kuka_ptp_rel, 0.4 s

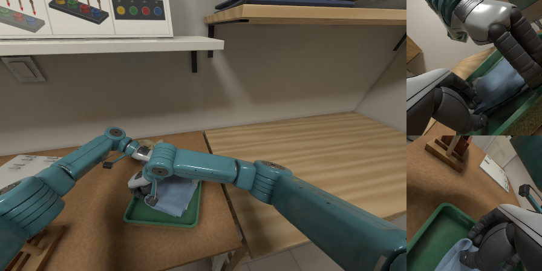R joints 73 3 -72 89 50 -70 14, 482 123 38, -2 -5 -100, 44 90 -5, 27, tips 15 26 124, 21 67 126, 4 68 125. L joints 83 15 -73 36 126 -86 -98, 578 78 34, -12 -32 -94, 33 88 -34, 21, tips 15 -29 124, 21 -65 126, 4 -65 125. Torso joints 196. Base. Head -12 38. Camera 201 -18 502, 77 -16 -62, -21 -98 0

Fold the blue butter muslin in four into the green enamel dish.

R: PTP_REL {A1 -0.06, A2 0.00, A3 -0.04, A4 -0.03, A5 -0.06, A6 0.07, A7 -0.01}
R: GRIP(9.5)
R: SET_thumb({thumb_x 0.1, thumb_y 4.9, thumb_z 0.0})
R: SET_index({index_x 0.0, index_y -8.2, index_z 0.1})
R: SET_middle({middle_x 0.0, middle_y -6.4, middle_z 0.1})
L: GRIP(3.9)
L: SET_thumb({thumb_x 0.1, thumb_y -5.5, thumb_z 0.0})
L: SET_index({index_x 0.0, index_y 7.7, index_z -0.5})
L: SET_middle({middle_x 0.0, middle_y 6.3, middle_z 0.1})
